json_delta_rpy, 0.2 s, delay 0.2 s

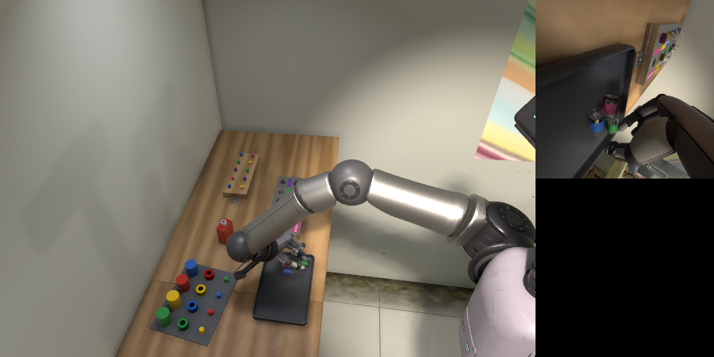R 443 -236 28, -77 10 -63, -2 -99 -13, 10, tips 12 24 105, 12 55 105, 5 37 62, -8 34 55. Base. Camera 360 412 889, 18 -73 -66, -98 -18 -6

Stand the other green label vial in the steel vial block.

{"arm": {"position": {"x": 0.5, "y": 2.6, "z": 5.3}, "rotation": {"roll": -0.5, "pitch": -0.2, "yaw": 0.0}, "grip": 0.11}}
